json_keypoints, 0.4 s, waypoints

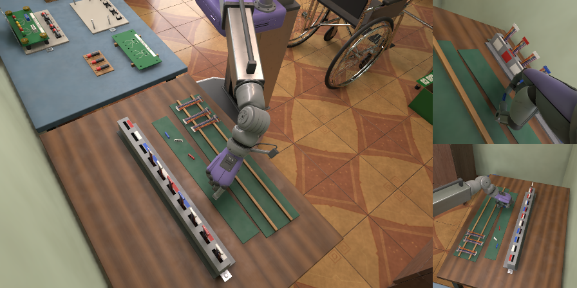R 419 762 822, 8 -5 -100, 85 52 4, 4, tips 17 30 104, 18 65 105, 7 33 71, -8 29 65, -17 31 58. Base. Camera 651 1084 1593, -30 -50 -81, -90 43 7
{"arm": {"points": [409.9, 767.6, 941.8, 409.1, 756.0, 821.8, 429.5, 768.4, 822.9], "thumb": [17.5, 29.8, 104.3], "index": [17.9, 64.7, 105.1], "middle": [6.9, 32.7, 71.0], "ring": [-7.8, 28.7, 65.3], "little": [-16.9, 30.6, 57.6]}, "base": [0.0, 0.0, 0.000]}

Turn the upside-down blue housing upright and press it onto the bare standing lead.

{"arm": {"points": [392.7, 782.5, 952.3, 416.8, 747.6, 839.6, 431.7, 760.9, 840.5], "thumb": [17.6, 36.8, 101.2], "index": [19.2, 56.8, 101.2], "middle": [6.9, 32.8, 70.5], "ring": [-8.0, 28.8, 63.1], "little": [-16.0, 30.6, 58.1]}, "base": [0.0, 0.2, 0.000]}
